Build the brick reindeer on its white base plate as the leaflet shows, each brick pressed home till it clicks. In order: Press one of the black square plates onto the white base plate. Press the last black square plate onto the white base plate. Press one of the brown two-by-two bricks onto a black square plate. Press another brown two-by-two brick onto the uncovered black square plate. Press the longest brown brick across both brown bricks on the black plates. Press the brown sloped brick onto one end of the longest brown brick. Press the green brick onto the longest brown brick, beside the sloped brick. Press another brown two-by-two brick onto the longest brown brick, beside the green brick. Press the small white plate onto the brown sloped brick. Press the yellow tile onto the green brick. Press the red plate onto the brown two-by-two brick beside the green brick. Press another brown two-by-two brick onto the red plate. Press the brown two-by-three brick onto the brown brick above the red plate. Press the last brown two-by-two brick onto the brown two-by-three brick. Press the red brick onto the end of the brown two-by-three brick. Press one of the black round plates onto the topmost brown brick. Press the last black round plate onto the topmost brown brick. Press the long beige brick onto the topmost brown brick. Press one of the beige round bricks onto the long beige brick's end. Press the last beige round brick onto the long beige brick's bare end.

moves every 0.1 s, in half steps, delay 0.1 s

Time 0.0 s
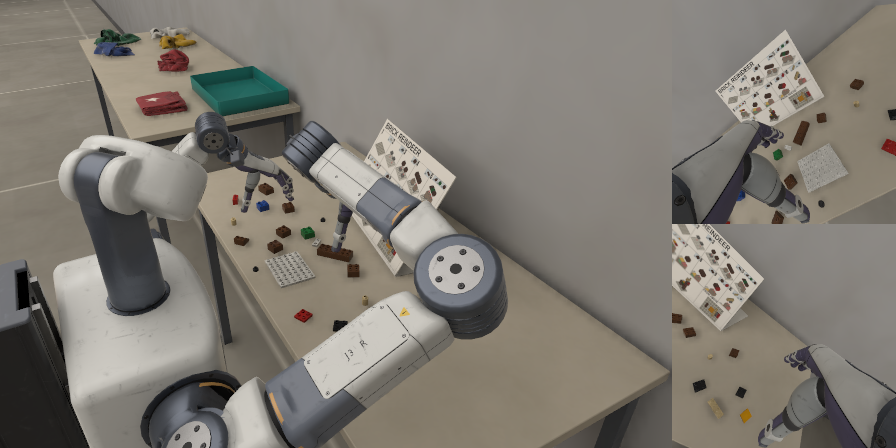C532 R509637449500600500588500548096t515488623i521606624m504606625r487607622l472604602e533602368 L454664529500600500412500452096t515512623i521394624m504394625r487393622l472396602e371669508

hold
B500505500
B500518500
B500534500
B500545500
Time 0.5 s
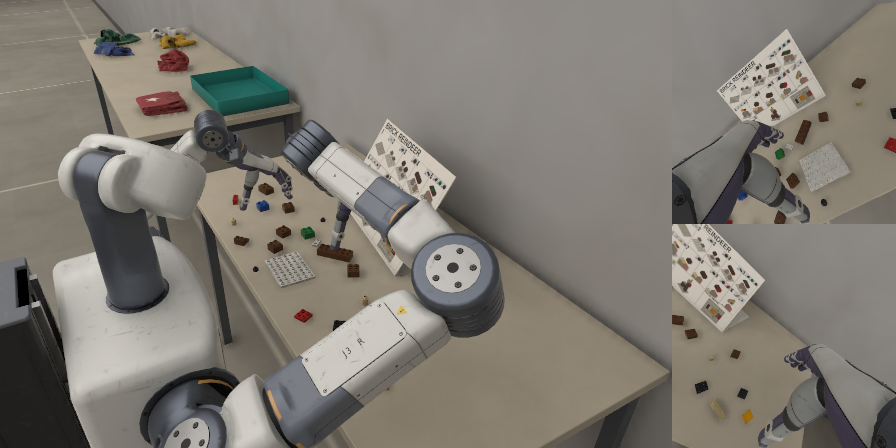C532 R508637452500600501588500548096t515488623i521606624m504606625r487607622l472604602e531602370 L452663532500600501412500452096t515512623i521394624m504394625r487393622l472396602e369669511

B501546500
B501537500
B500520500
hold
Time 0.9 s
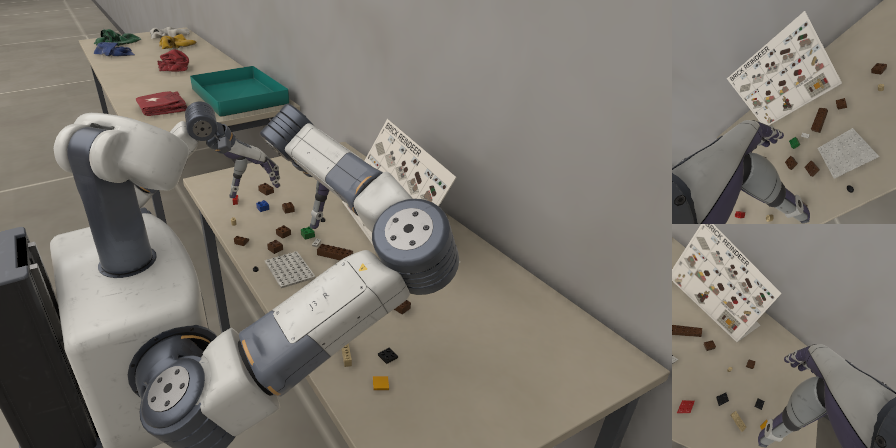C532 R498638470500600499588500548096t515488623i521606624m504606625r487607622l472604602e523602386 L443665550500600499412500452096t515512623i521394624m504394625r487393622l472396602e361669526

hold
hold
hold
hold
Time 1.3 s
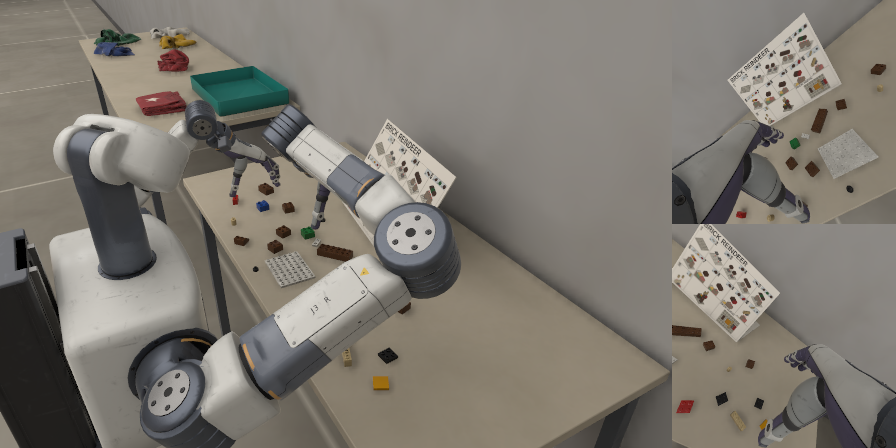C532 R499637468500600500588500548096t515488623i521606624m504606625r487607622l472604602e522602387 L444663548500600500412500452096t515512623i521394624m504394625r487393622l472396602e360669528

hold
hold
hold
hold
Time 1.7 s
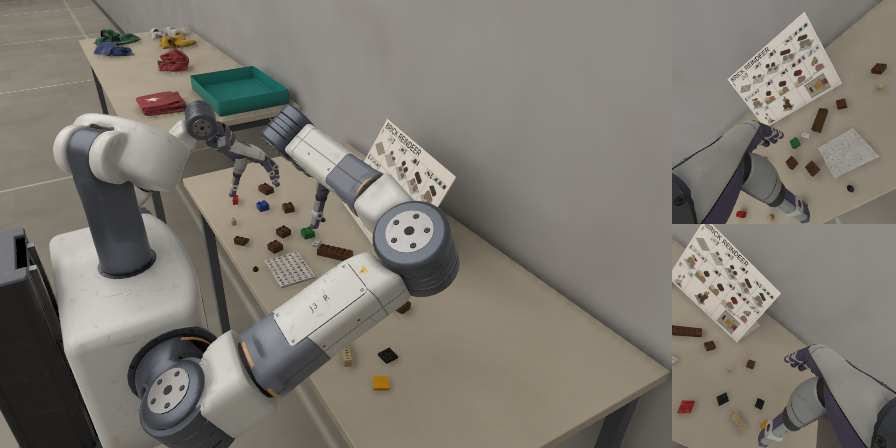C532 R499637468500600500588500548096t515488623i521606624m504606625r487607622l472604602e522602387 L444664548500600500412500452096t515512623i521394624m504394625r487393622l472396602e360669528

hold
Lt501500500i500499500
Lt524485503i501491496m500495499r500499500
Lt552455494i502480490m500483497r499490497l498497498
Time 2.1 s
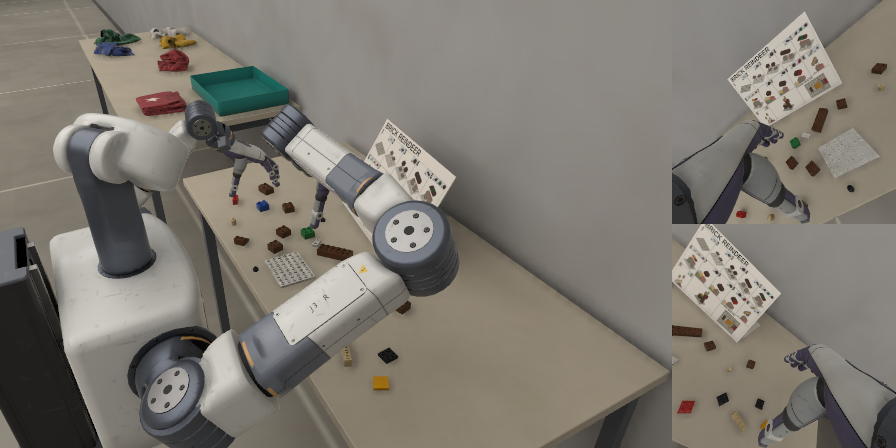C532 R499637468500600500588500548096t515488623i521606624m504606625r487607622l472604602e522602387 L443664549500600500412500452096t516512623i521394624m504394625r487393622l472396602e360669528

Lt559426475i505465475m500470490r498479491l496495496
Lt531410456i505468474m500462481r496475486l492488490
Lt495424457i504481482m501475486r496474481l490482483
Lm501486489l491484484
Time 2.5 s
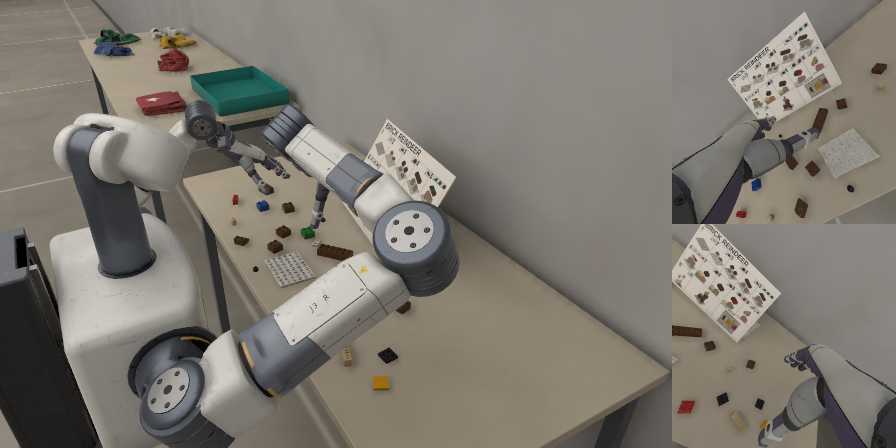C532 R499637468500600500588500548096t515488623i521606624m504606625r487607622l472604602e522602387 L443664549500600500412500452054t580430594i526362603m504358612r485370611l467390598e360669528

Lt482481490i501496495m500493493r499489490l495491490
Lt489493498r499495495
Lt494496499i498506506m500510508l499498497
Li496513512m500516514
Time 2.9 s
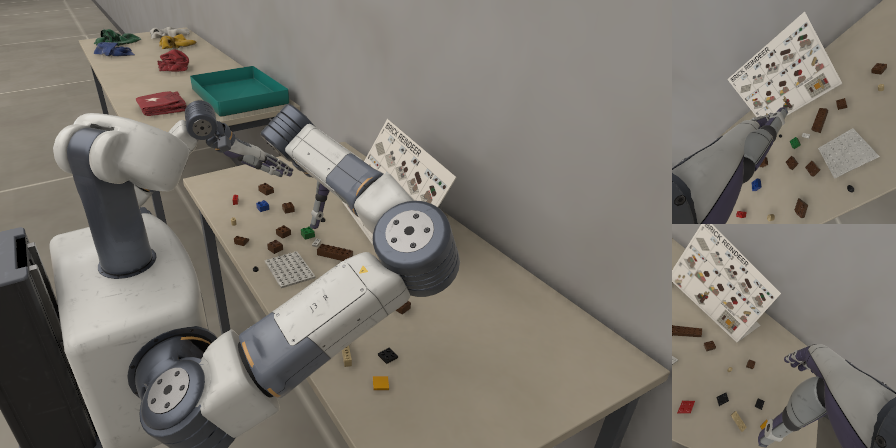C532 R499637468500600500588500548096t515488623i521606624m504606625r487607622l472604602e522602387 L443664549500600500412500452029t558398576i527360601m504347603r482355598l461380589e360669528

Lm499517514
Li497512509m499518511
Li498512508m500516509
Li499512507m500513506
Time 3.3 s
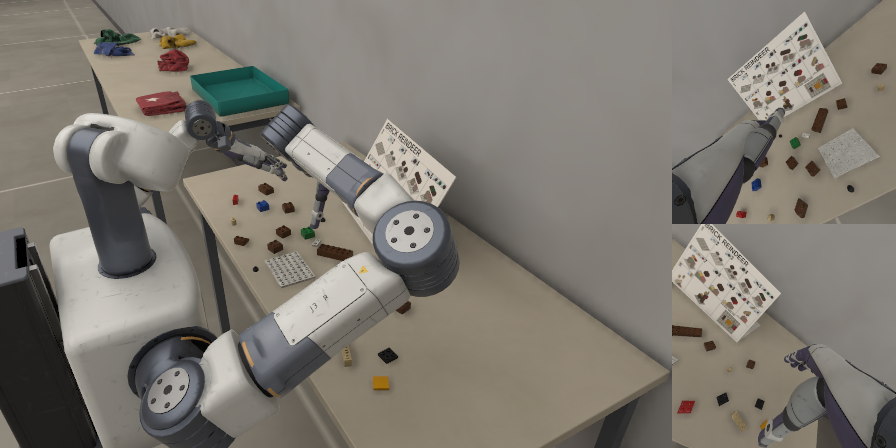C532 R499637468500600500588500548096t515488623i521606624m504606625r487607622l472604602e522602387 L443664549500600500412500452009t555397575i522375614m503370621r482355597l461380589e360669528

Li499513507m500510503
Li500512506m500507501
Li500509504m500507501
Lm500507500
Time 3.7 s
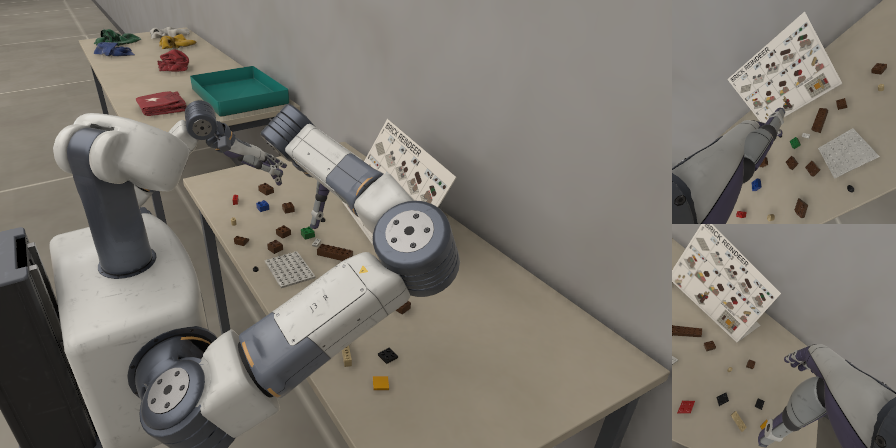C532 R499637468500600500588500548096t515488623i521606624m504606625r487607622l472604602e522602387 L443664549500600500412500452000t555397575i521391623m504383625r482355597l461380589e360669528

Lm500507500
Lm500506500
Lm500504500
R505500498500502500500 L500498504
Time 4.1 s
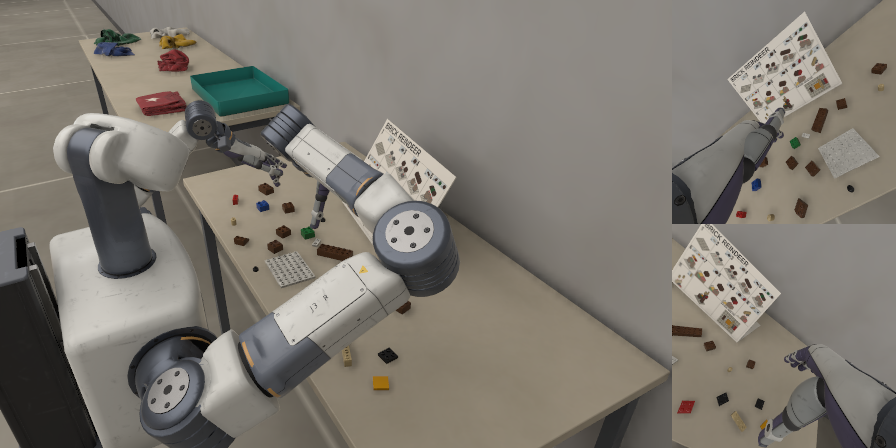C532 R499637468500600500588500548096t515488623i521606624m504606625r487607622l472604602e522602387 L443664549500600500412500452000t555397575i521394624m504391625r482355597l461380589e360669528

R520500491500506500500e500486480 L498494521
R540500482500510500500e498470461 L494496542501496497500
R561498469500516500500e497462444 L492512565502490495500
R575500458500520500500e506480440 L489530584504484494500
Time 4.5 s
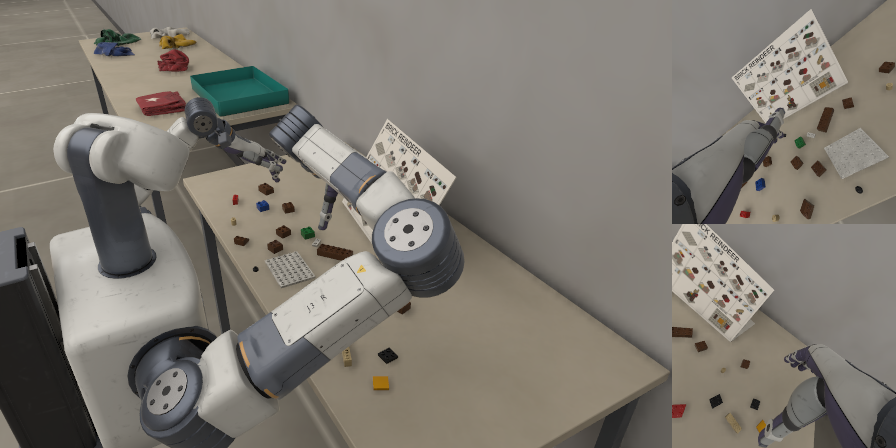C532 R505638466500600500590500543096t515488623i521606624m504606625r487607622l472604602e522600384 L443663555501600500413501451000t555397575i521394624m504393625r482355597l461380589e360668528

R588500448500524500500 L487546600506480493500
R596500440500528500500 L486554611508478492500
R593500434500528500500 L486558611509478491500
R589500430500528500500 L485558609509480491500
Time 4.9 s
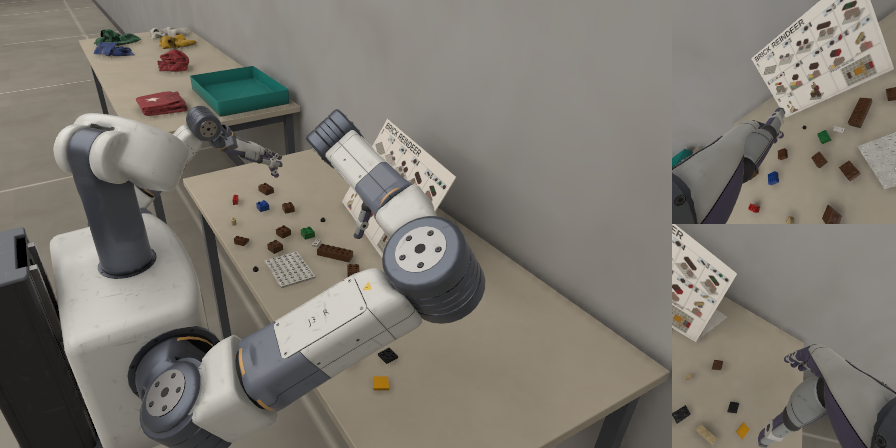C532 R523637455500600500597500526096t515488623i521606624m504606625r487607622l472604602e525598371 L440673576506600504421508439000t555397575i521394624m504393625r482355597l461380588e360673526

R585500425499528498500 L486558607509480491500
R583500420499528498500 L486560607509478491500
R580500414500528500500 L487562609509478491500
R575500412500528500500 L487562609510480493500e517500510
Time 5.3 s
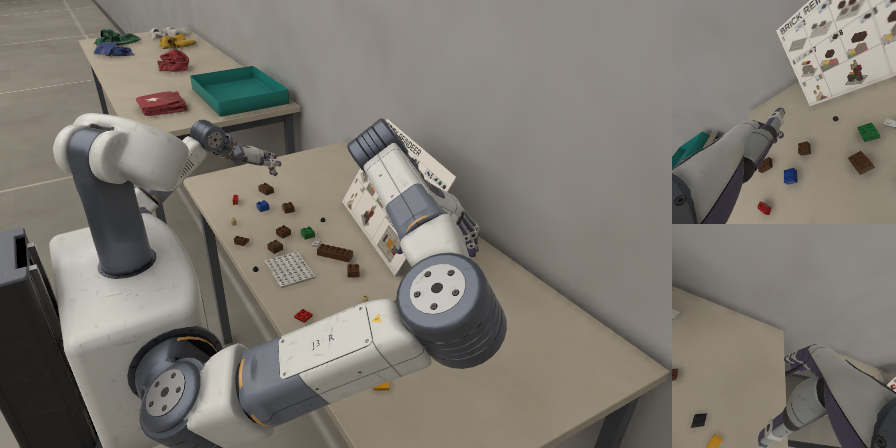C532 R541637438500600500600500506096t515488623i521606624m504606625r487607622l472604602e528601357 L437685598511599511432516428000t555397575i521394624m504393625r482355597l461380588e362677525

R568500411500526500500e489496431 L488560606510480493500e524496514
R563500406497526499500e484490429 L487562609510480493500
R558498404499528498500e484500430 L487562609510480493500
R557500401500528500500 L489560603509482496500
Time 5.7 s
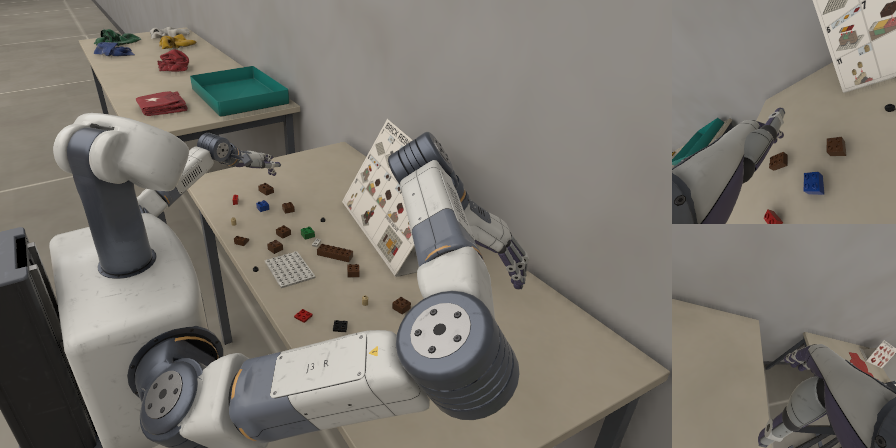C532 R555637419500600500599500487096t515488623i521606624m504606625r487607622l472604602e526602342 L435698621514597518443523421000t555397575i521394624m504393625r482355597l461380588e367676527

R550500397500528500500 L492554591507488497500
R546500392500528500500 L494548575505492498500
R538500393499528498500e475508434 L496536550
R533500391497528499500e470502437 L498528529
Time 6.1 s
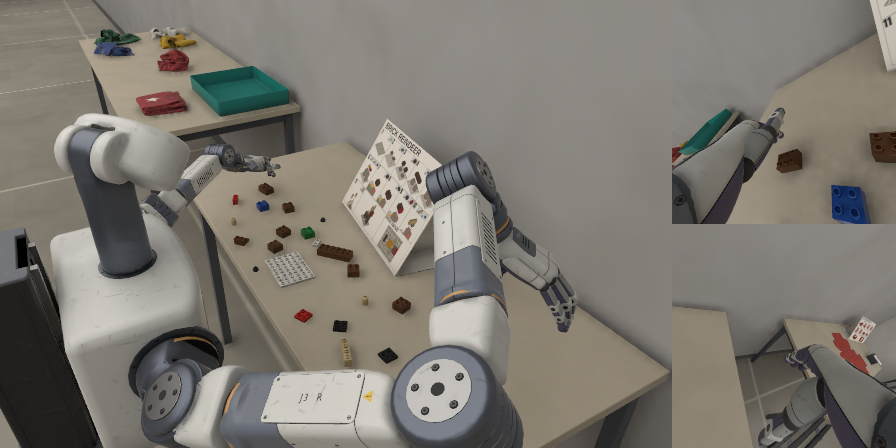C532 R565637398500600501594500467096t515488623i521606624m504606625r487607622l472604602e524606327 L433709638514596522450526417000t555397575i521394624m504393625r482355597l461380588e381676532

R528498389498528501500e472512436 L498518516
R523500394500526500500e476524441 L500510504
R518500402500524500500
R510500419500518500500 L500500500
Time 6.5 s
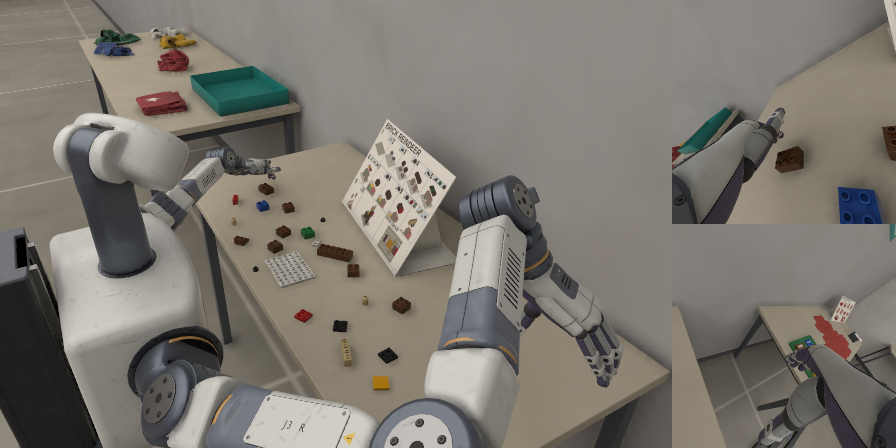C532 R571637375500600501586500449096t515488623i521606624m504606625r487607622l472604602e518609314 L432713641514596523450527417000t555397575i521394624m504393625r482355597l461380588e386675534

R504498439497514499500
R501500458497510499500
R502500475498506501500
R502500486500504500500
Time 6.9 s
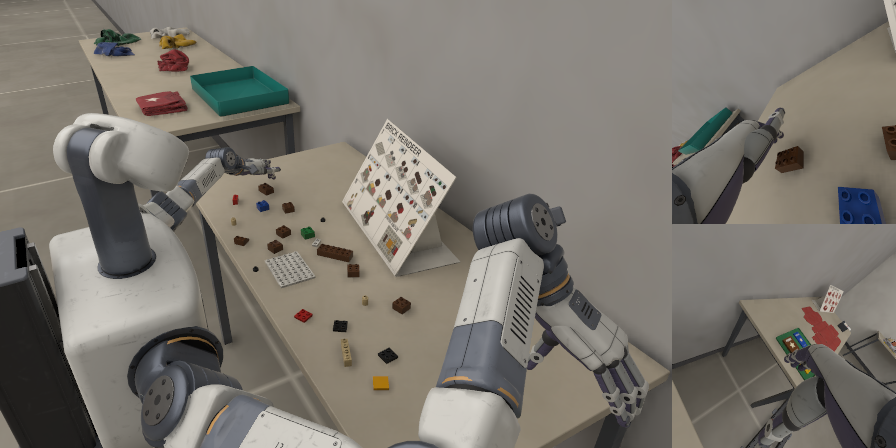C532 R571637364500600500581500442096t515488623i521606624m504606625r487607622l472604602e515613307 L432712641514596523451527417000t555397575i521394624m504393625r482355597l461380588e386675534

hold
hold
hold
L500516500
L502532499
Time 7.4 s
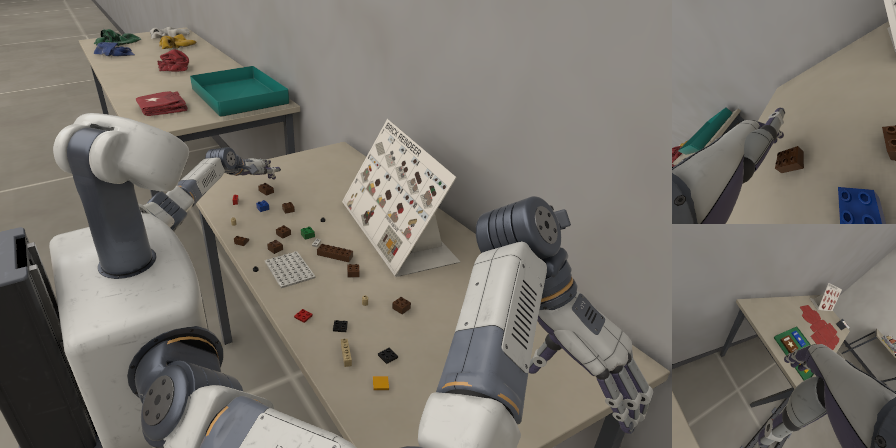C532 R572637362500600500580500441096t515488623i521606624m504606625r487607622l472604602e514614307 L432712641514596523451527417000t555397575i521394624m504393625r482355597l461380588e386675534

L502536499
R500500500 L501528502
L500518500
L501512497
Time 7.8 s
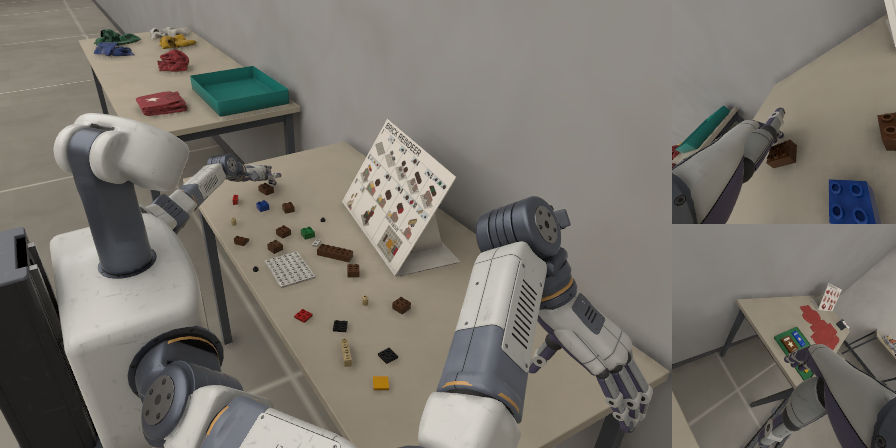C532 R572637362500600500581500441096t515488623i521606624m504606625r487607622l472604602e514614307 L433718641514596523451527417000t555397575i521394624m504393625r482355597l461380588e388677533

L498504495
L494502492
L491500489
L492500486
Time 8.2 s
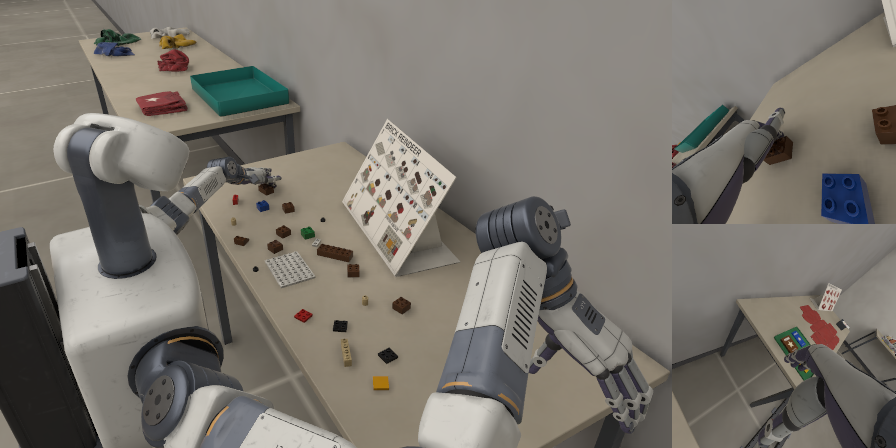C532 R572637362500600500581500441096t515488623i521606624m504606625r487607622l472604602e514614306 L432720640514596523450527417000t555397575i521394624m504393625r482355597l461380588e387678532

L491500484
L489500481
L485500476
L483500471
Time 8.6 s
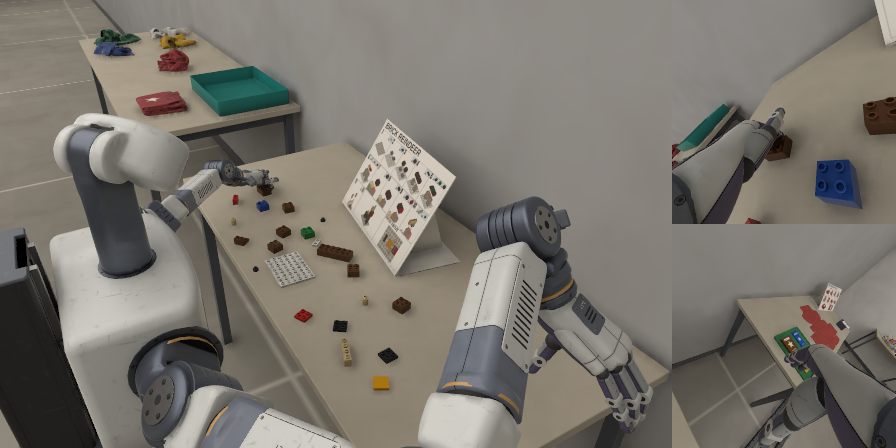C532 R572637362500600500581500441096t515488623i521606624m504606625r487607622l472604602e514614306 L430720637514596523451527417000t555397575i521394624m504393625r482355597l461380588e381680530

L478500466
L477500462
L480500465500500500500
L483500472
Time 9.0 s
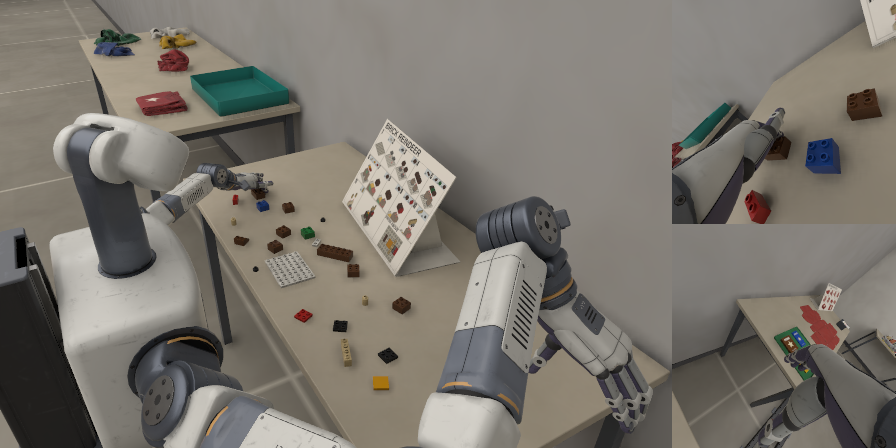C532 R572637362500600500581500441096t515488623i521606624m504606625r487607622l472604602e514614306 L426720630514596524451527417000t555397575i521394624m504393625r482355597l461380588e371682526

L489500481
L492500488
L498500496500500500500
L502494505
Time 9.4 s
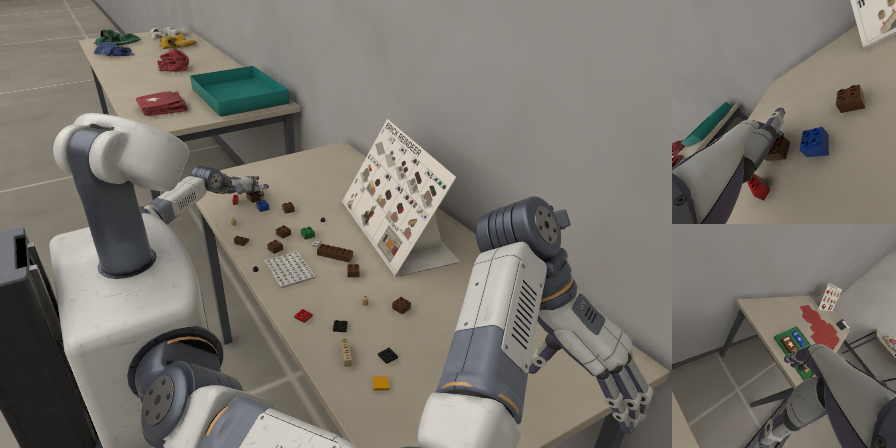C532 R572637362500600500581500441096t515488623i521606624m504606625r487607622l472604602e514614306 L423720626514596524451528417000t555397575i521394624m504393625r482355597l461380588e365683523

L506478508495500502500
L506460508490500507500
L502446505483500510500
L502438504479500512500
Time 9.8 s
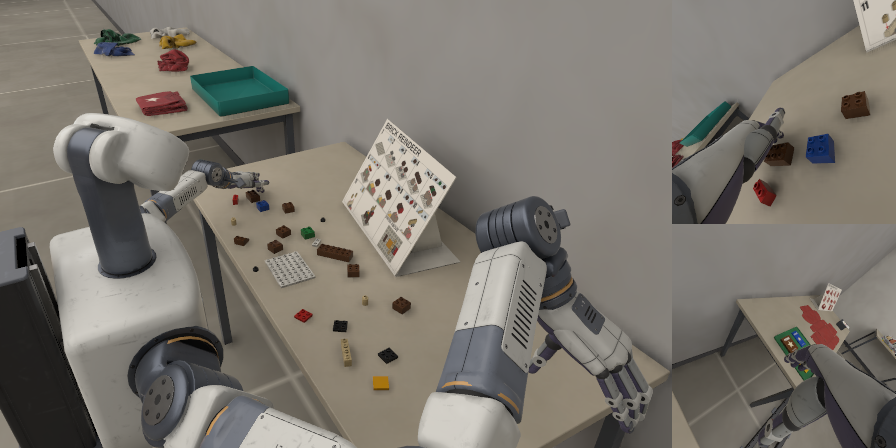C532 R572637362500600500581500441096t515488623i521606624m504606625r487607622l472604602e514614306 L424716627512597520450524417000t555397575i521394624m504393625r482355597l461380588e367680525

L502438504478500514500
L502446504478500514500
L501462502483500510500
L500476500489500505500
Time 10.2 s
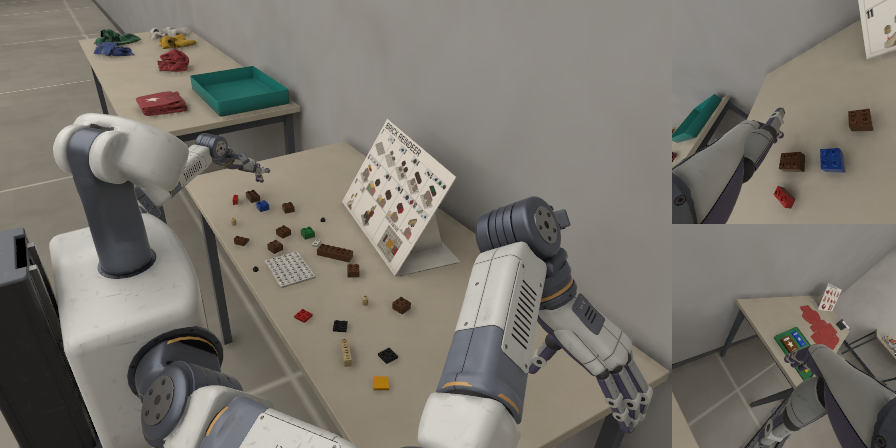C532 R572637362501600500581500441096t515488623i521606624m504606625r487607622l472604602e514614306 L424704627503600505449506414000t555397575i521394624m504393625r482355597l461380588e372669533

L500492500
L498498501499500503500
hold
L502500499500500500500
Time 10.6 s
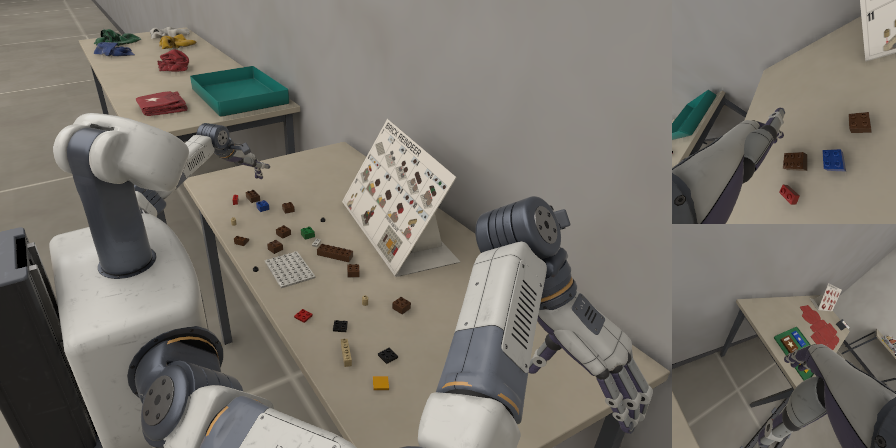C532 R572637362500600500581500441096t515488623i521606624m504606625r487607622l472604602e514614307 L424701627500600500449500414000t555397575i521394624m504393625r482355597l461380588e374666534

hold
hold
L501488502500494500500
L502480504500486500500
L504484505500474500500
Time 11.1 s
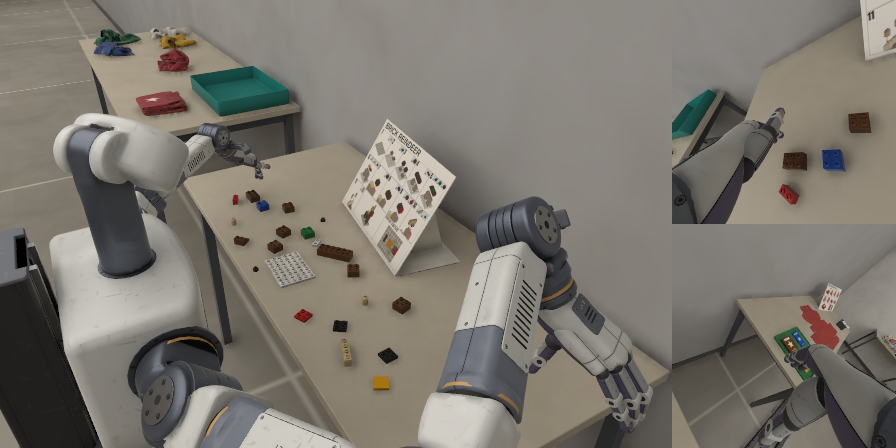C532 R572637362500600500581500441096t515488623i521606624m504606625r487607622l472604602e514614306 L424700627500600500450500413000t555397575i521394624m504393625r482355597l461380588e374666535

L505500507500464500500
L508512508500454500500
L508518508500448500500
L507524506500452500500
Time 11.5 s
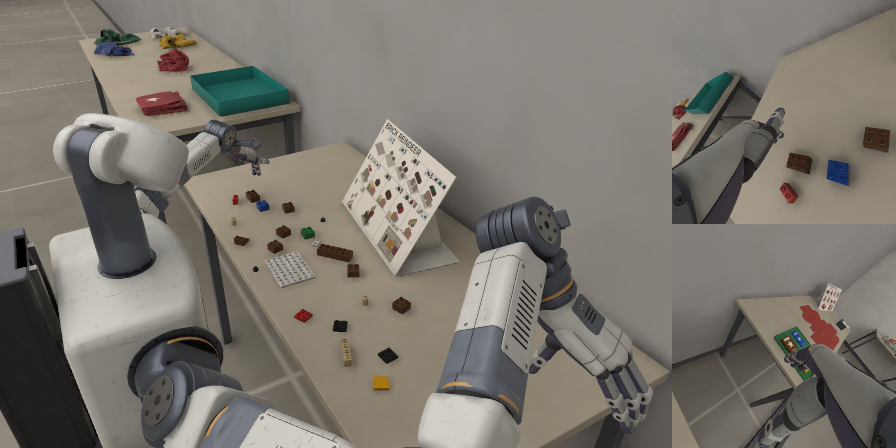C532 R572637362500600500581500441096t515488623i521606624m504606625r487607622l472604602e514614306 L425699628500600500472500404000t555397575i521394624m504393625r482355597l461380588e376666535

L505526507500460500500
L504530505500474500500
L503532503
L501526502
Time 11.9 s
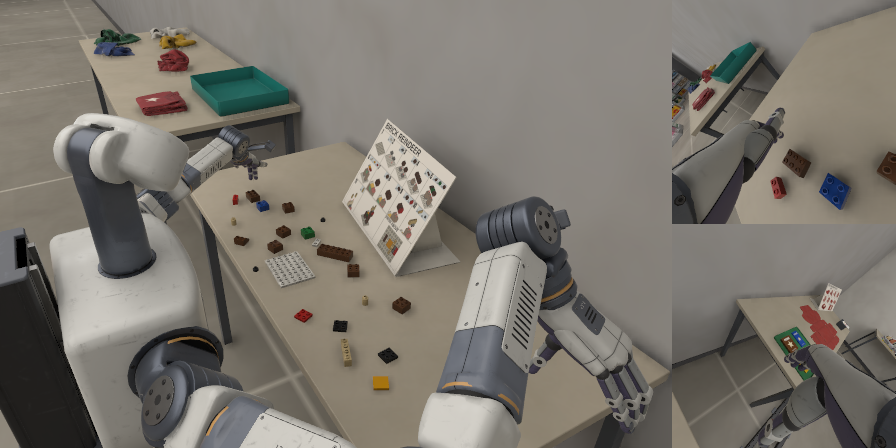C532 R572637362500600500581500441096t515488623i521606624m504606625r487607622l472604602e514614306 L426704629501600500501500400000t555397575i521394624m504393625r482355597l461380588e382669535

L501516502501500502500
L500506500
hold
hold
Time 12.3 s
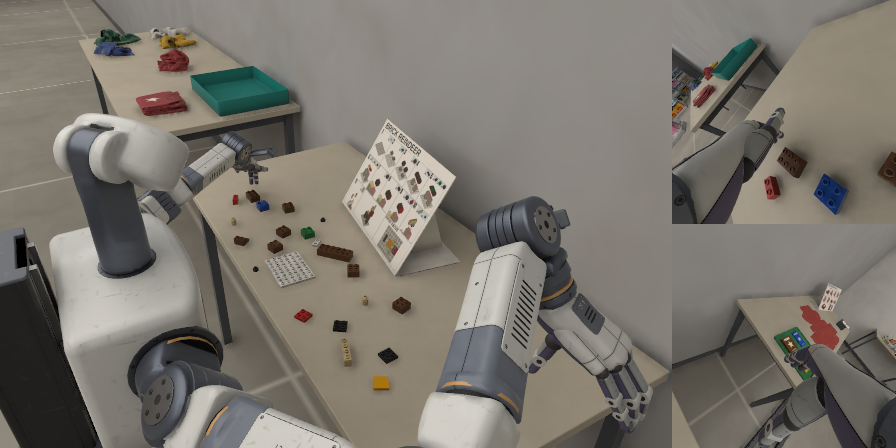C532 R572637362500600500581500441096t515488623i521606624m504606625r487607622l472604602e514614306 L427708630500600500502500400000t555397575i521394624m504393625r482355597l461380588e383671535

hold
L498514501
L498530501
L500536500
L500528500
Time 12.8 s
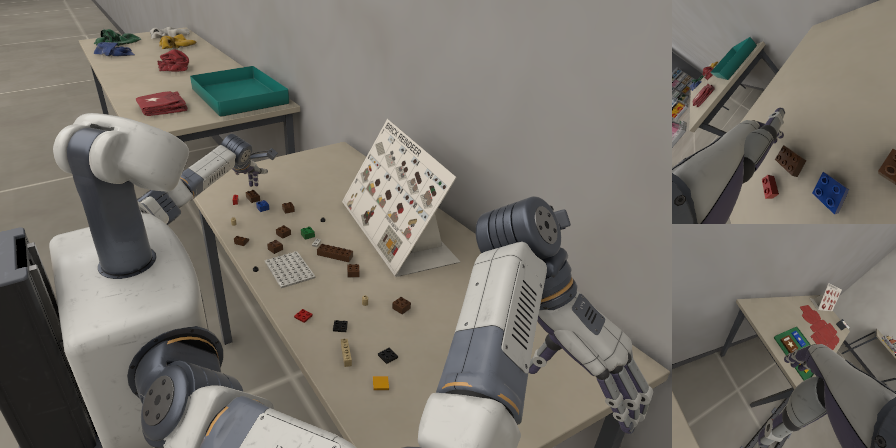C532 R572637362500600500581500441096t515488623i521606624m504606625r487607622l472604602e514614306 L426711630500600500502500400000t555397575i521394624m504393625r482355597l461380588e383672535

L500520500
L500510500
L502504495
L501500488
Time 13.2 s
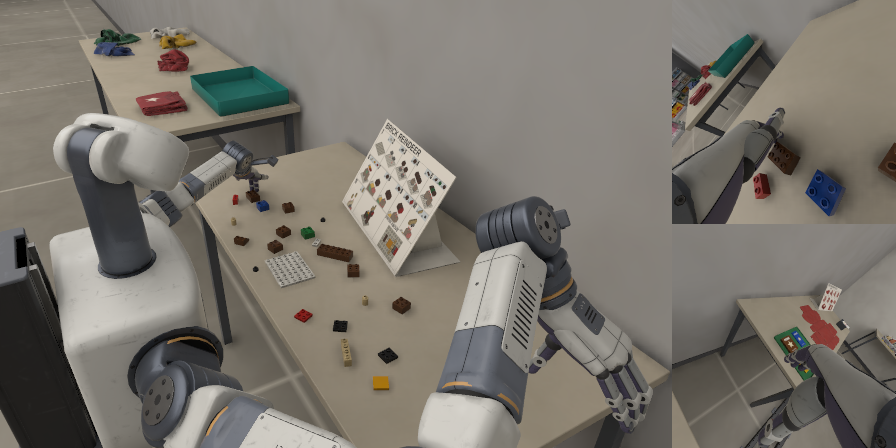C532 R572637362500600500581500441096t515488623i521606624m504606625r487607622l472604602e514614306 L426716630500600500502500400000t555397575i521394624m504393625r482355597l461380588e383673534

L500500485
L497500484499502498500
L496500482499510498500
L492500477500518500500
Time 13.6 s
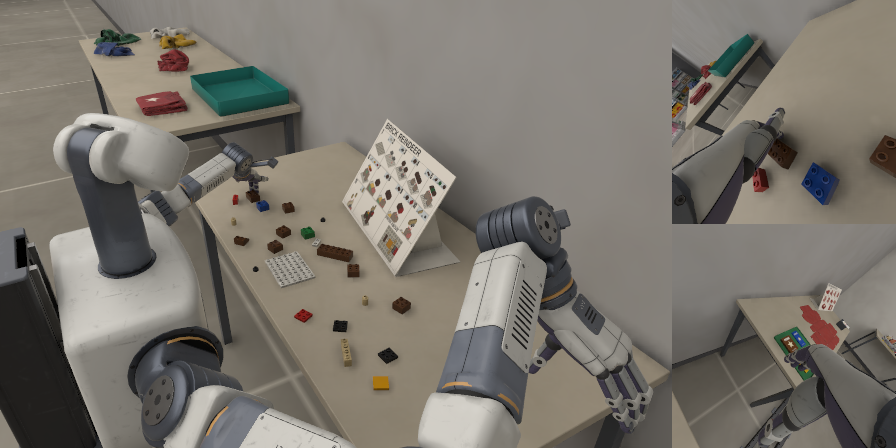C532 R572637362500600500581500441096t515488623i521606624m504606625r487607622l472604602e514614306 L426716627500600500502500400000t555397575i521394624m504393625r482355597l461380588e380674533

L488500473500526500500e445484489
L485500467500532500500
L480500461500538500500
L476500456498544501500
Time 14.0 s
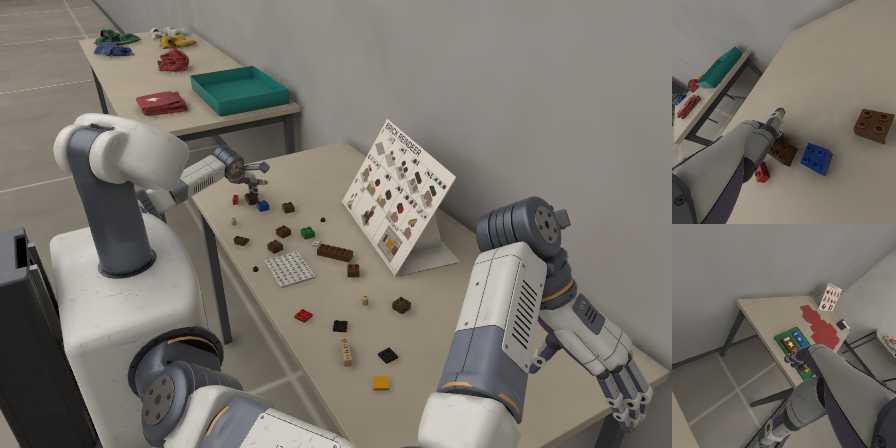C532 R572637362500600500581500441096t515488623i521606624m504606625r487607622l472604602e514614306 L424716621500600500484500401000t555397575i521394624m504393625r482355597l461380588e370671531

L472500458497546499500m500501500
L467500460499546498500
L461502462500544500500
L459500468500542500500
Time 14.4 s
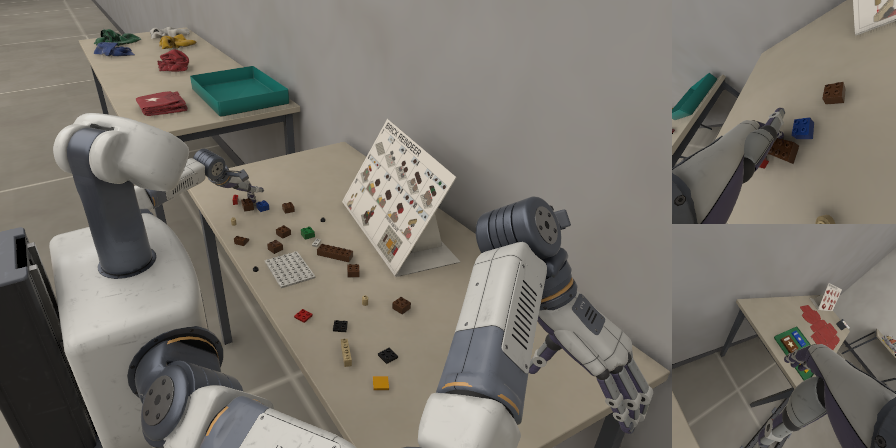C532 R572637362500600500581500441096t515488623i521606624m504606625r487607622l472604602e514614306 L419716612500600500454500411000t555397575i521394624m504394625r482355597l461380588e357670525

L464500474500538500500
L471502480500532500500
L481502487498522501500
L488500492498514501500
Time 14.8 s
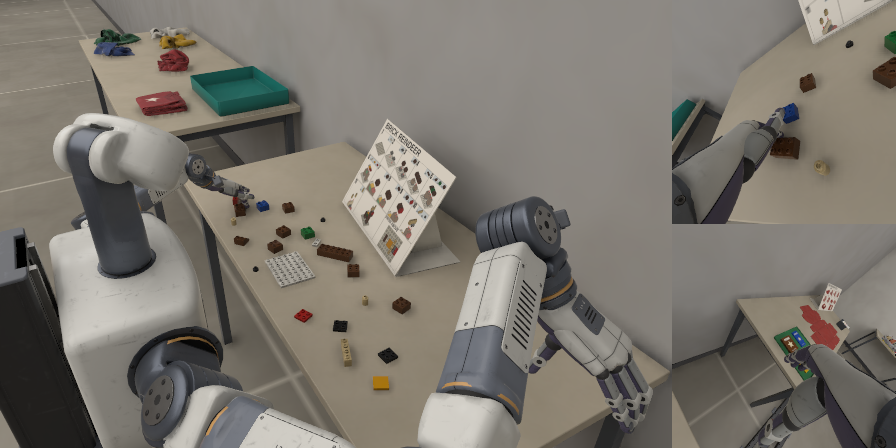C532 R572637362500600500581500441096t515488623i521606624m504606625r487607622l472604602e514614306 L411716607501600501432501427000t555397575i521394624m504394625r482355597l461380588e352674520

L496498500
L502496504
L507482506
L507468506
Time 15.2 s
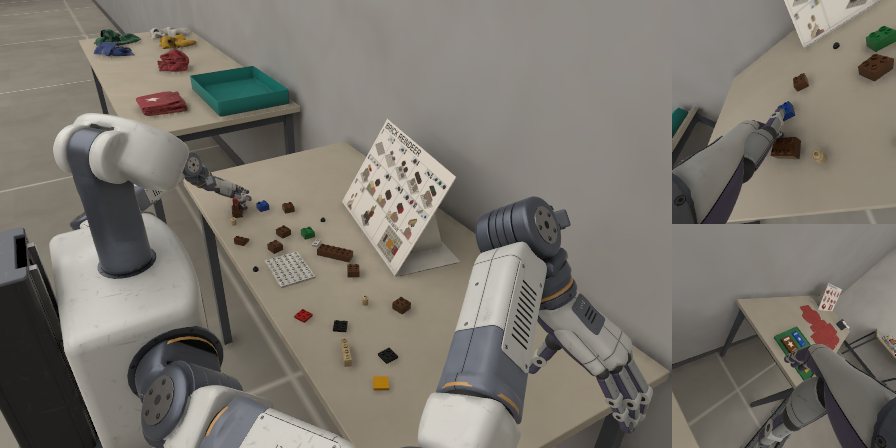C532 R572637362500600500581500441096t515488623i521606624m504606625r487607622l472604602e514614306 L410715606500600500427500431000t555397575i521394624m504394625r482355597l461379588e352674520

L503454503
L500450500
L500454500
L501460502
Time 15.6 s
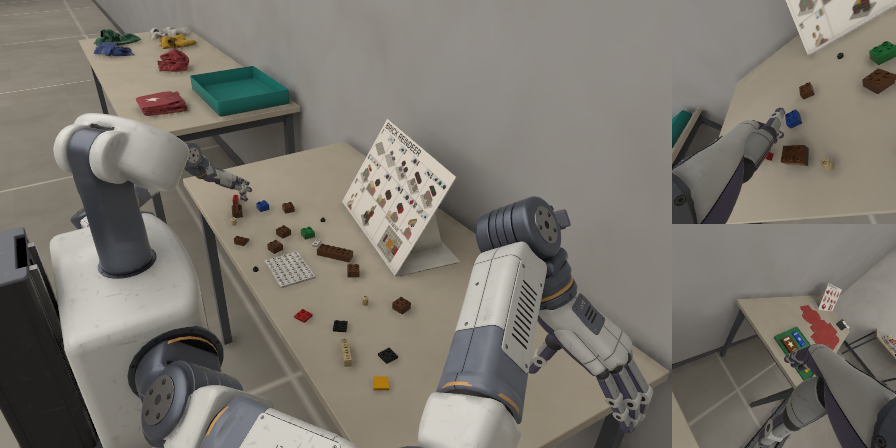C532 R572637362500600500581500441096t515488623i521606624m504606625r487607622l472604602e514614306 L411707607500600500427500431000t555397575i521394624m504394625r482355597l461379588e352671521

L500474500
L500484500
hold
hold
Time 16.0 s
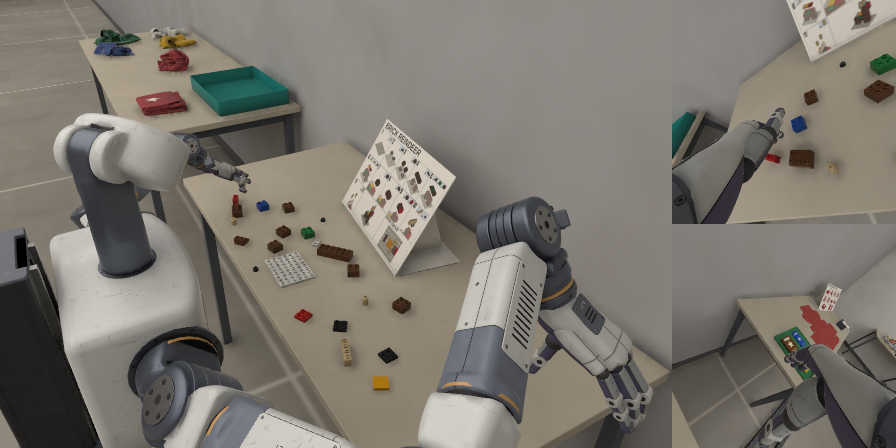C532 R572637362500600500581500441096t515488623i521606624m504606625r487607622l472604602e514614306 L411701607500600500427500431000t555397575i521394624m504394625r482355597l461379588e352669522

hold
Lt503502501i499500500m500501500l500501500
Lt518519512i498500500m500515500r501508507l500500499
Lt521548531i496500500m501547485r502547523l502519512
Lt499577544i495501500m502556465r506591506l510559510
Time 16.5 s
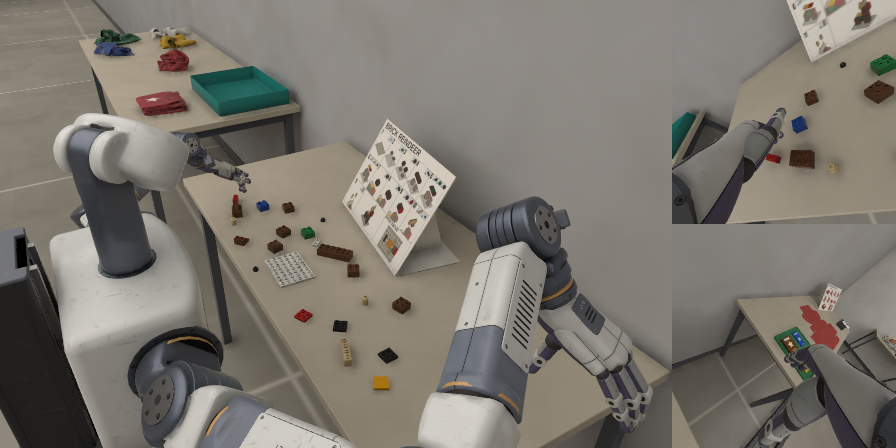C532 R572637362500600500581500441096t515488623i521606624m504606625r487607622l472604602e514614306 L411701607500600500427500431000t560400578i521394624m504397625r482356599l461381590e352669522

Lt456592539m502543453r507592467l516578483
Lt445569523m502519463r506559450l514559459
Lt455543504i499500500
Lt479520497l505502481
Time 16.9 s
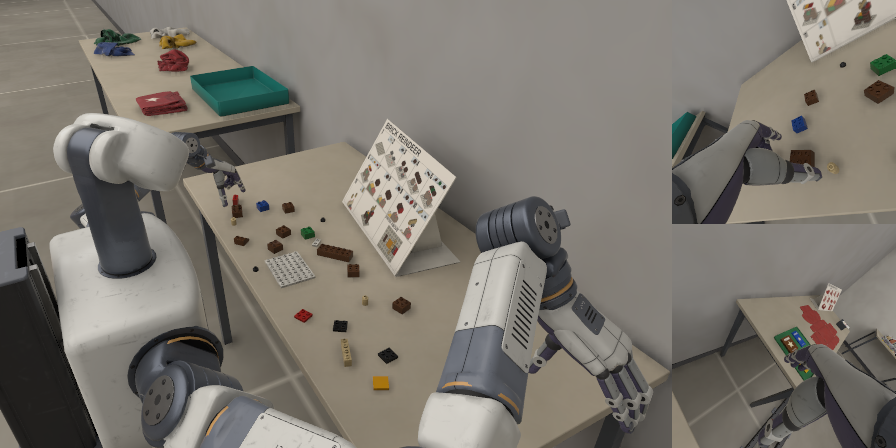C532 R572637362500600500581500441096t515488623i521606624m504606625r487607622l472604602e514614306 L411701607500600500427500431053t538493626i516395624m506455581r489458582l474459580e352669522

Lt491509497r500500494l502500494
L505496491t496489500i500511502m500500499l501500497
L516488477500502500500t498484499
L531486456500506500500t499485497i500512501
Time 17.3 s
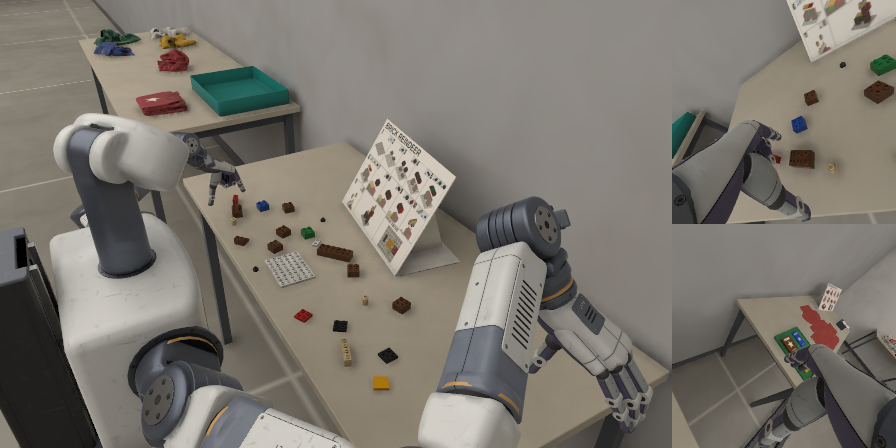C532 R572637362500600500581500441096t515488623i521606624m504606625r487607622l472604602e514614306 L411701606500600500427500431067t516509624i515397625m506457575r490460567l479461560e352670522

L546490431500510500500t500489491i500511493e486514482
L560498412500516500500t501488484i500510490e484518479
L568504398500522500500t501490486i501512483e487518480
L574508391500526500500i501510487
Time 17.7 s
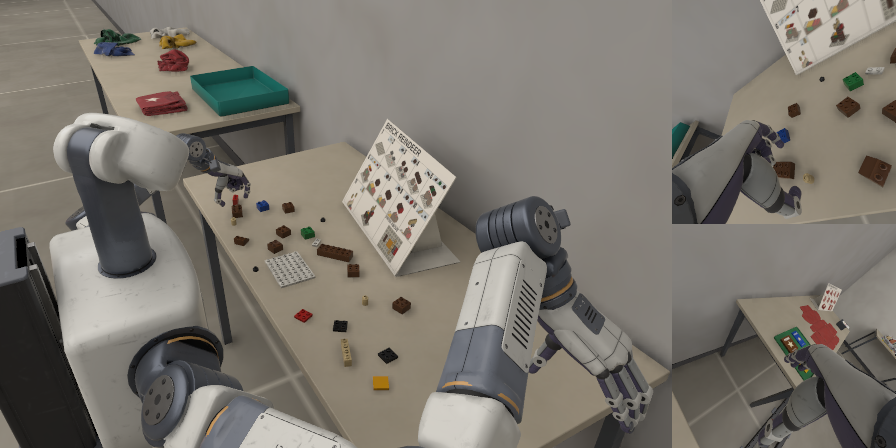C532 R572637362500600500581500441096t515488623i521606624m504606625r487607622l472604602e514613306 L420699593500600500423500437038t516489616i515415620m506456574r490460567l479461559e350672519

L576510390498526501500t499497497i500503493
L576512390497526499500t500497499i500503498
L576512390497526499500t500497499i500501499r500500499
L576512390499526498500t501493499i501506498m500500498r500499498l500500499e504492509
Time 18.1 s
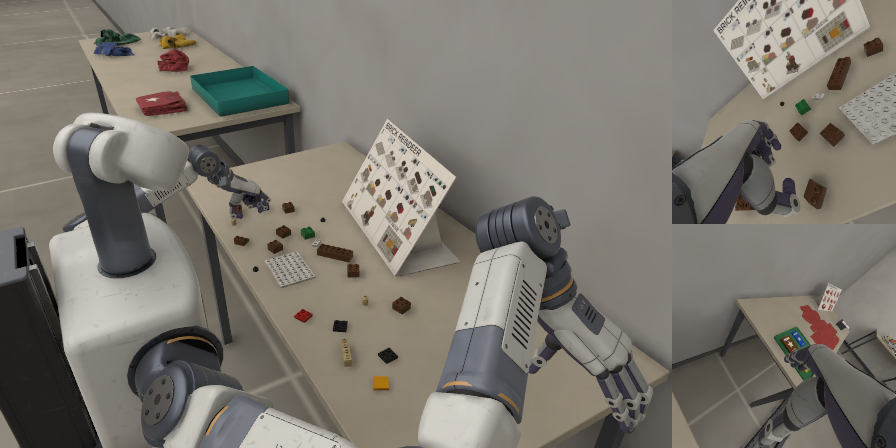C532 R572637362500600500581500441096t515488623i521606624m504606625r487607622l472604602e514613306 L435700571500600501412500452028t516482607i516423608m506456574r490460567l479461559e349676516

L576510390500526500500t500498499i500503499m500500499r500500499l501500500
R500500500 L574512391500526500500t500494499i501507498m500500498r500499498l500500498
L574512391499526498500t500503500i500498501m500500501r500500501l500500501
L571512399497524499500t500503501
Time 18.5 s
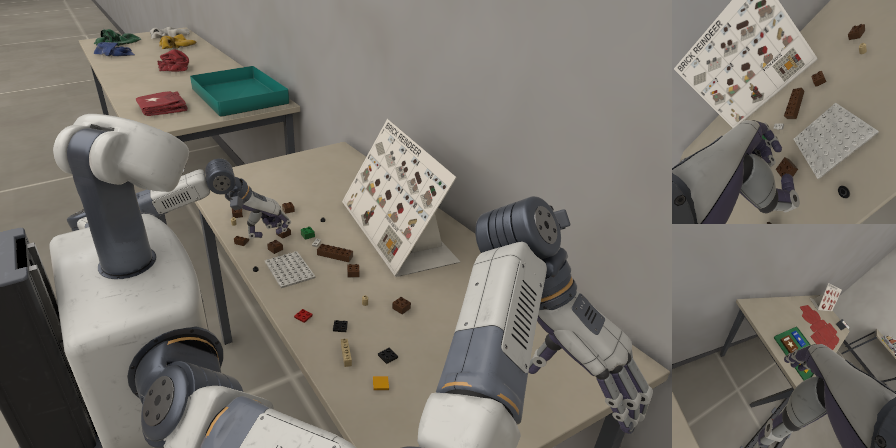C532 R572637362500600500581500441096t515488623i521606624m504606625r487607622l472604602e514614307 L451703547500600501405500469020t516478606i517428606m506456573r490460565l479461559e351673520

L563512411497520499500
L557510422499518498500
L549510428499516498500e544480531
L545508434500514500500e553544511
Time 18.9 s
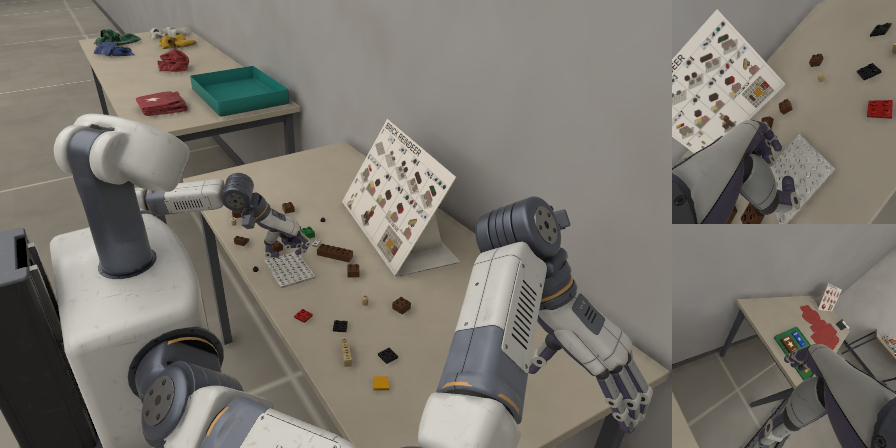C532 R572637362500600500581500441096t515488623i521606624m504606625r487607622l472604602e514614307 L464706528500600500401500484024t516480606i517425608m506456574r490460566l478461560e358663528

L546510436499514498500e561588495
L553510426499516498500e570592491
L561512412500518500500e593590487
L570514397500520500500
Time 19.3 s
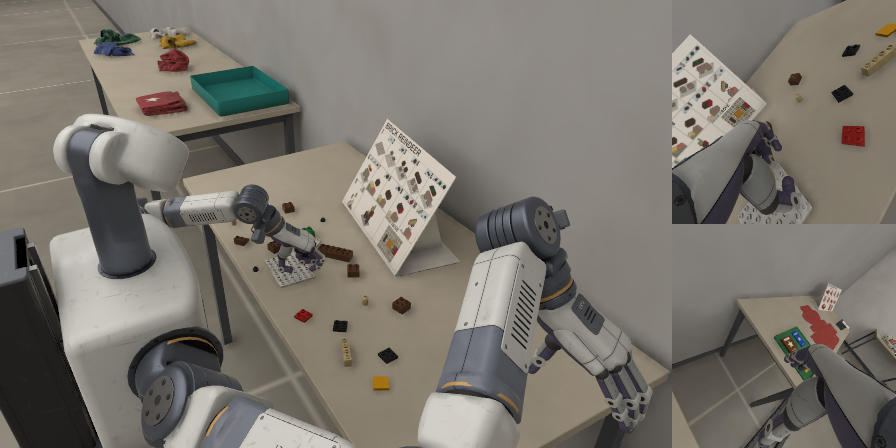C532 R572637362500600500581500441096t515488623i521606624m504606625r487607622l472604602e514614307 L474708514500600500400500494024t516480607i517425608m506456574r490460566l478461560e370676529

L574518391500522500500
L573518393500520500500
L564518408500512500500
L551520427500506500500
